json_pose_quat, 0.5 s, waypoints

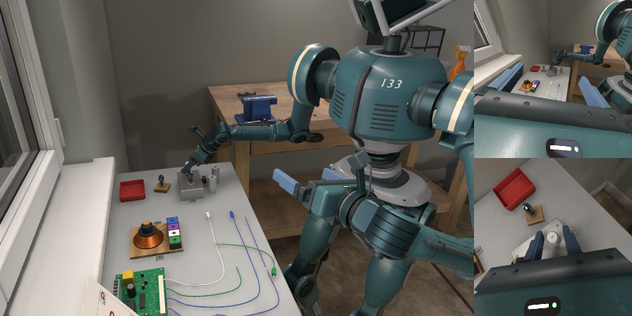R 283 -585 79, 38 -53 -75, -81 -58 0, 38. L 445 80 402, -25 -97 -8, -94 26 -23, 110. Base. Camera 942 443 757, -59 -66 -47, -75 66 0
{"right": {"position": [0.283, -0.585, 0.079], "rotation": [0.159, 0.832, -0.430, 0.313], "gripper": 0.038}, "left": {"position": [0.445, 0.080, 0.402], "rotation": [0.486, 0.380, -0.628, 0.474], "gripper": 0.110}, "base": [0.000, 0.000, 0.000]}

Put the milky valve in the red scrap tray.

{"right": {"position": [0.282, -0.585, 0.079], "rotation": [0.161, 0.830, -0.430, 0.315], "gripper": 0.010}, "left": {"position": [0.445, 0.080, 0.401]}}
